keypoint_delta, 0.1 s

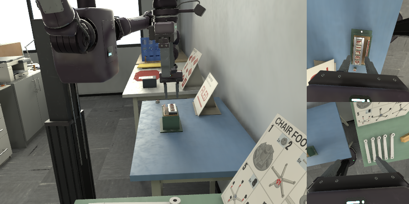R 32 131 720, 0 100 0, -14 0 -99, 110. L 70 373 1277, 0 100 0, -100 0 1, 43. Base. Camera 1313, -2 30 95, 100 6 0

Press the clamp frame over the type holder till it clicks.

R500500500 L500462500500500501500500501 B500500500
